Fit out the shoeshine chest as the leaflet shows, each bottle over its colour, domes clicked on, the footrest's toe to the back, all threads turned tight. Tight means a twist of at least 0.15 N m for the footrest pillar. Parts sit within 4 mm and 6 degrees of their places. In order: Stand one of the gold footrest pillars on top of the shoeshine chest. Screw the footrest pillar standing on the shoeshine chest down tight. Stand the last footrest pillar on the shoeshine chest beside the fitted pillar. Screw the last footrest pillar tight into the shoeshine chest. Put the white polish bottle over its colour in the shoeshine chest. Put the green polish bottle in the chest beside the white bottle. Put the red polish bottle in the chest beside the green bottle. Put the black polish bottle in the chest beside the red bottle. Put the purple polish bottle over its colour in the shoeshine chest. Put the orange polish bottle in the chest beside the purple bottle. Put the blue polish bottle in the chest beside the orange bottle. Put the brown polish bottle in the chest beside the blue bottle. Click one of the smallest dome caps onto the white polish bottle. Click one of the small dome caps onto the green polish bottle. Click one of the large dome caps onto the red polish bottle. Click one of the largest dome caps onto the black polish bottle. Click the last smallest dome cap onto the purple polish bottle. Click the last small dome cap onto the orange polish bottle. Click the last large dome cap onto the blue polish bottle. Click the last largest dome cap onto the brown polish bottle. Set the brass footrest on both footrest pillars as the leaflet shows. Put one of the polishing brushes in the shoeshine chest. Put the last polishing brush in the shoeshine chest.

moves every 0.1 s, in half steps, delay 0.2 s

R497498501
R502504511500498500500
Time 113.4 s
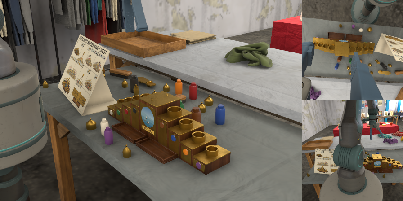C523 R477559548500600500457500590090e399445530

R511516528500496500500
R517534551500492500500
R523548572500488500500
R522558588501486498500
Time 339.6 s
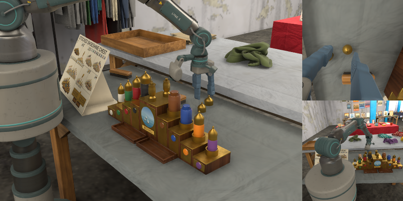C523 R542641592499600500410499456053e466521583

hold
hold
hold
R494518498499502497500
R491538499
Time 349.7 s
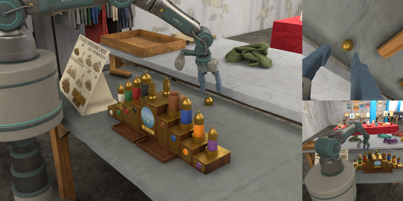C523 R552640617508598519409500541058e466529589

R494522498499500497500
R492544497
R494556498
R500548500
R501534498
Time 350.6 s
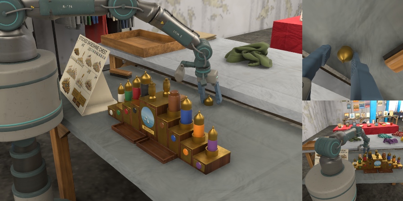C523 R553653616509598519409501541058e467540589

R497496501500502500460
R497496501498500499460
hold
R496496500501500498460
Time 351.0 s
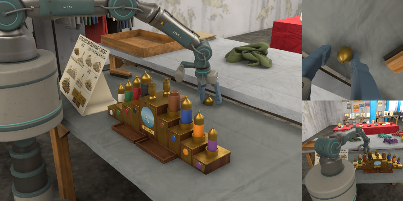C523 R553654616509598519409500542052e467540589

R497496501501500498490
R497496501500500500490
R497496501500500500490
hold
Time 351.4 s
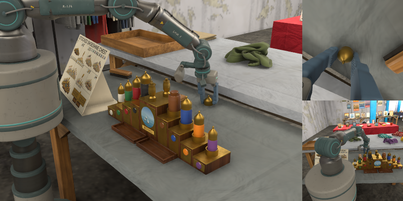C523 R553654616510598519409501542039e467540589

hold
hold
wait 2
R497476498
R496454488
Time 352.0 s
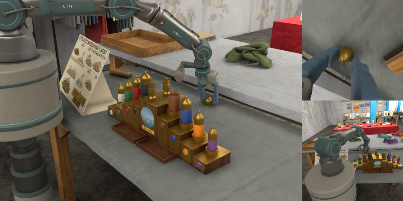C523 R553654616510598519409501542039e467540589

R497436460500498500500
R494434432499496502500
R491430411499494502500
R484430402499494502500
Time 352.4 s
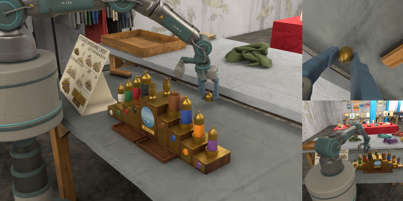C523 R553645610510598519409501541039e467528585

R478430401500494500500
R472430399499494502500
R468430399499494502500
R464432401501494503500
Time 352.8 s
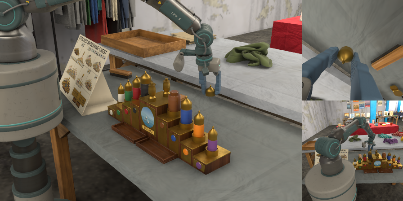C523 R549631590509598519407502537039e464511573

R458434402501494503500
R453436403499492502500
R447436404499492502500
R443438407499494502500
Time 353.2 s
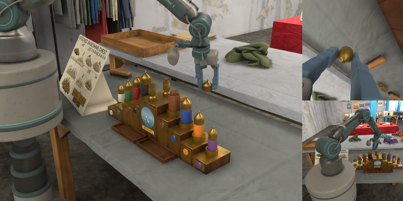C523 R541617569508598520406501533039e458496561

R438440408499494502500
R431444411499492502500
R426450412499492502500
R422456417499494502500
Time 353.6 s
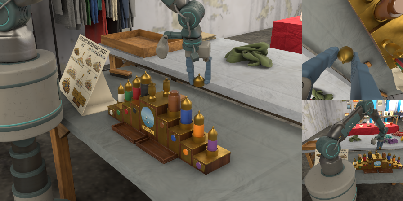C523 R529605549507598521404501528039e449483551

R427470429499494502500
R434486444
R453508463499496502500
R471520479
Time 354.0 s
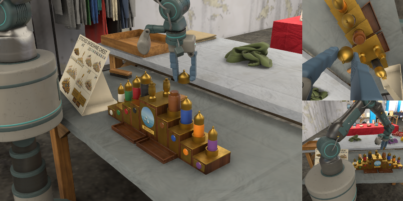C523 R514597533506598521403500524039e440474544

R485518490
hold
hold
hold
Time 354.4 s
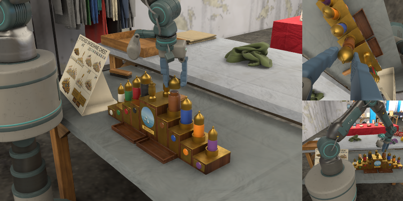C523 R509601529505598521403500522039e439475542

hold
R499502502
R499510502498500499500
R497516501
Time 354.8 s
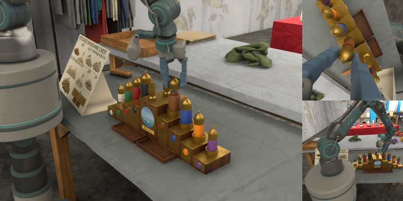C523 R508601529505598521403500522039e440475542

R497520501
R497522501
R497522501
R497518501
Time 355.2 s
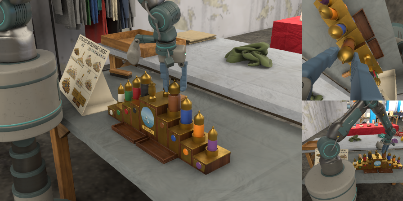C523 R509606529505598520403500522039e441477541

R498518503
R498520503499500502500
hold
hold
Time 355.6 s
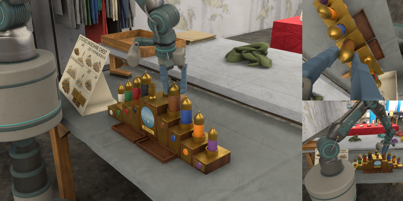C523 R508607529506598519403501522039e442478541

R498508503
R498498503501500503512
hold
R496498502
hold
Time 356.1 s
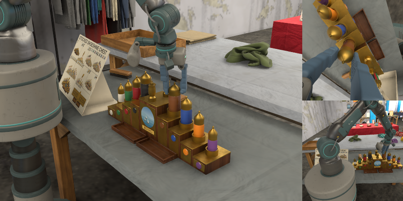C523 R509606529505598519403500523039e442478541

R494494501
R493490503
R493482503
R493454503
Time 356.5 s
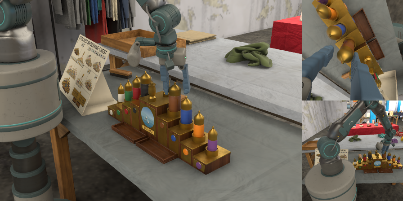C523 R508606529505598520403500522051e441477541

R492428512500498500500
R487430554497492501500
R480452599497486501500
R477478625494482501500
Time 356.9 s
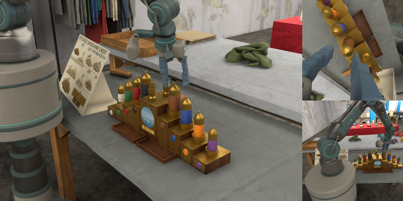C523 R507596531505598519402500521051e436470546

R474496630494480501500
R473508632497480501500
R472512629497480501519
R472516629496480500500
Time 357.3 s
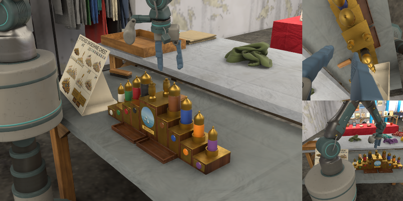C523 R503593557502599516400500508051e434464560

R473520632496480500500
R473522632497482501500
R472524629497482501500
R473526628497482501500
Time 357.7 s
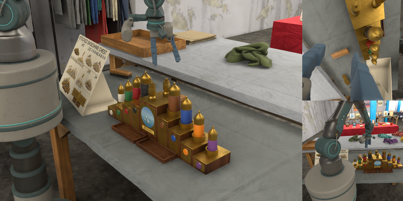C523 R498597584500599512400500494070e434464575

R475528629497480498500
R475530629497480498500
R475532629498482499500
R473534628498482499500
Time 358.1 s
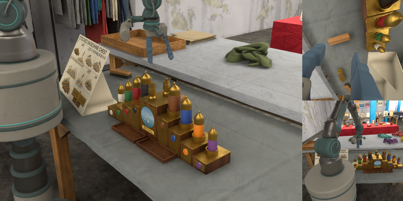C523 R493603611498600508402500480070e435468591

R474536626497482498500
R475540624497482498500
R476544622498482499500
R476550620498482499500
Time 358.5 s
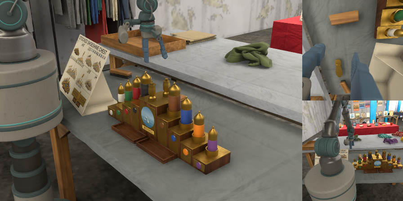C523 R488611638498600504406500467070e435475609

R475554617498482499500
R477562614498482496500
R480568606498484496500
R483574586499488497500
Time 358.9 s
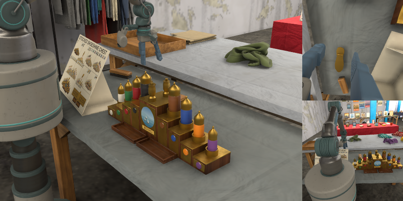C523 R484622663498600501411499455070e435489626

R488574563501490498500
R493564536
R498548515
R501526503
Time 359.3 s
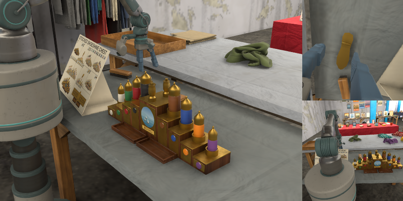C523 R481638681500600499415499447070e435505637

R501508498
hold
hold
hold
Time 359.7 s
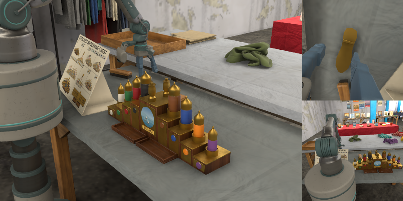C523 R481643682500600500415500447070e435507638

hold
R500498496500498500500
R502496494
R500496496500500500500
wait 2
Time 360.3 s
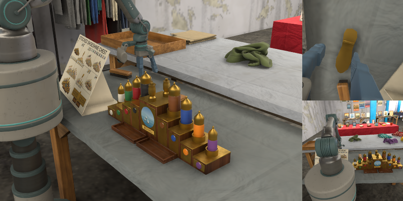C523 R481643682500600500416500446070e436507638

R494514494
R492532490501502498500
R493544493
R499544497
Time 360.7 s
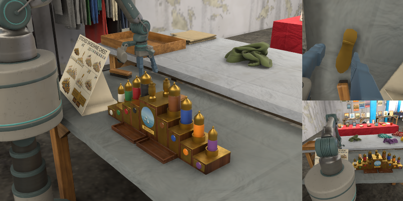C523 R480645681500600500415500447070e436509638

R503534499
R504518500
hold
hold
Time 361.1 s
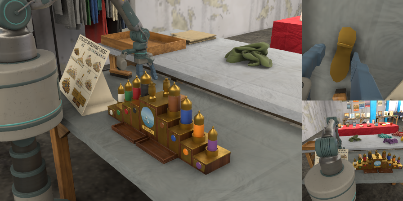C523 R480654681501600500415500447070e437516639

R499496497500500500460
R499496497500500500460
R498496499500500500460
R498496499500500500460
R499498497500500500460
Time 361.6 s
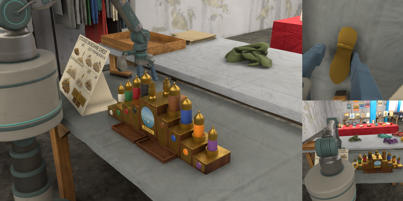C523 R481654681501600500415501447056e437516640

R499498497500500500490
R499498497500500500490
R499498497500500500490
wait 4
R499474497
R500448493
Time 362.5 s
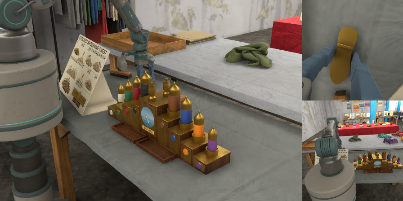C523 R481654681501600500415501447049e437516640

R504418479501506498500
R504402457501514498500
R508396436502520501500
R510402418501526503500
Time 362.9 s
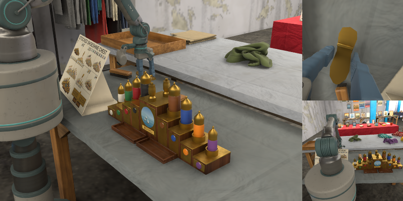C523 R481641677501600500413501451049e436503635

R512412403499530502500
R514418397500532500500
R512424392500534500500
R513430387500536500500
